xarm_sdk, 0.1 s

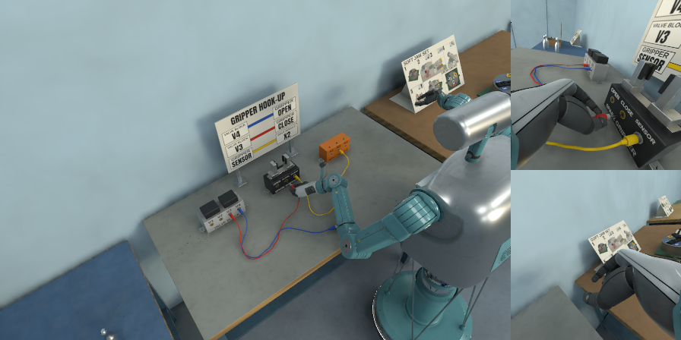R 519 -369 231, 74 34 -57, 42 -91 0, 15, tips 15 26 124, 15 68 126, 6 43 74. L 601 307 50, 81 1 -58, 1 -100 0, 2, tips 16 -35 124, 16 -59 125, 7 -45 63. Base. Camera -293 901 1301, 63 -30 -72, -54 -83 -14
right.set_servo_cartesian([519.3, -369.2, 231.4, 179.8, -55.0, 25.1])
right.set_gripper_position(129)
right.move_thumb(15.1, 26.0, 124.0)
right.move_index(15.5, 67.5, 125.5)
right.move_middle(6.1, 43.5, 74.3)
left.set_servo_cartesian([600.9, 306.9, 50.1, 179.9, -54.4, 0.9])
left.set_gripper_position(18)
left.move_thumb(16.2, -35.2, 124.3)
left.move_index(15.9, -59.1, 125.4)
left.move_middle(6.9, -45.4, 63.0)
base.move(0.0, 0.0, 0.0)

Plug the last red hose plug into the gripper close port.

right.set_servo_cartesian([519.6, -369.5, 231.2, 179.9, -55.0, 25.1])
right.move_thumb(15.3, 25.8, 124.0)
right.move_index(15.5, 68.4, 125.3)
right.move_middle(6.0, 43.7, 73.9)
left.set_servo_cartesian([607.9, 306.2, 51.1, 180.0, -54.3, 2.1])
left.set_gripper_position(0)
left.move_thumb(17.2, -42.1, 122.2)
left.move_index(16.9, -52.1, 123.4)
left.move_middle(6.9, -45.5, 63.1)
